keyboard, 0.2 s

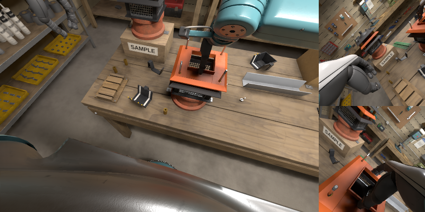R 150 295 337, 2 100 -1, 28 0 96, 85, tips 15 -1 125, 24 100 126, 7 98 125. L -270 205 368, 3 100 9, -38 10 -92, 23, tips 15 -28 125, 24 -66 126, 7 -65 125. Base. Camera 514, 0 88 47, 100 0 0

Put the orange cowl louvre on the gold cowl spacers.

R> r2 thumb 0 -17 -1 index 0 7 -1 middle 1 11 0 L> d5 f41 w25 k2 e4 z14 thumb 0 3 0 index 0 -3 0 middle 0 -3 0
